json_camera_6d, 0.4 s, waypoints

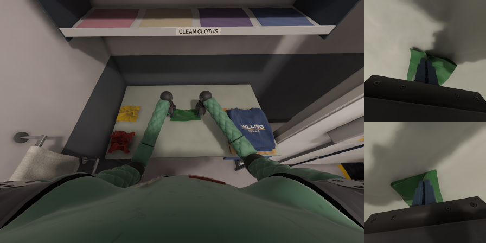R 136 -55 1013, -12 55 83, 2 84 -55, 3. L -83 -52 1009, 12 54 83, -2 -84 55, 3. Base. Head 0 58. Camera 1664, 0 -52 -85
{"right": {"position": [0.136, -0.055, 1.013], "rotation": [0.992, 0.054, 0.111, 0.016, 0.836, -0.549], "gripper": 0.003}, "left": {"position": [-0.083, -0.052, 1.009], "rotation": [-0.993, 0.078, 0.093, -0.015, -0.838, 0.546], "gripper": 0.003}, "base": [0.000, 0.000, 0.000], "head": [-0.002, 1.013]}

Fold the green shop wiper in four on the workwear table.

{"right": {"position": [0.138, -0.048, 1.026], "rotation": [0.992, 0.051, 0.114, 0.016, 0.852, -0.523], "gripper": 0.013}, "left": {"position": [-0.083, -0.045, 1.023], "rotation": [-0.993, 0.074, 0.094, -0.015, -0.854, 0.520], "gripper": 0.013}, "base": [0.000, 0.000, 0.000], "head": [-0.003, 1.010]}
